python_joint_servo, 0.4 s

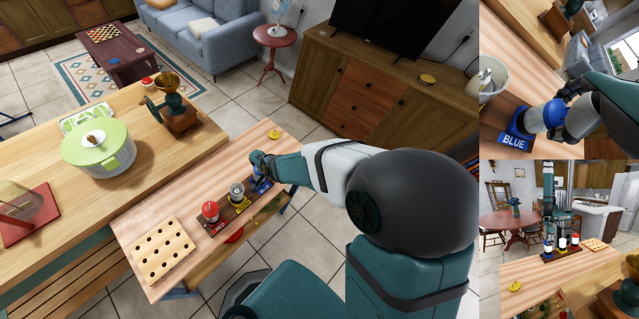R joints -63 30 120 -10 -18, 296 479 131, 19 -2 -98, 22 97 2, 46, tips 5 16 123, 24 75 125, 6 79 124. Torso joints 726. Base. Head 50 57. Camera -15 227 805, 35 42 -84, 77 -64 0
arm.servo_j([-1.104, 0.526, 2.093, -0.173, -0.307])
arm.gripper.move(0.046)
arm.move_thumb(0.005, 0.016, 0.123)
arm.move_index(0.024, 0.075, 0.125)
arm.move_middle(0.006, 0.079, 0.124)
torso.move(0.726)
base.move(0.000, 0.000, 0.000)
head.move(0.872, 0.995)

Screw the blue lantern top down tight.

arm.servo_j([-1.067, 0.525, 2.098, -0.153, 0.182])
arm.gripper.move(0.026)
arm.move_thumb(0.025, 0.067, 0.102)
arm.move_index(0.021, 0.051, 0.118)
arm.move_middle(0.005, 0.051, 0.115)
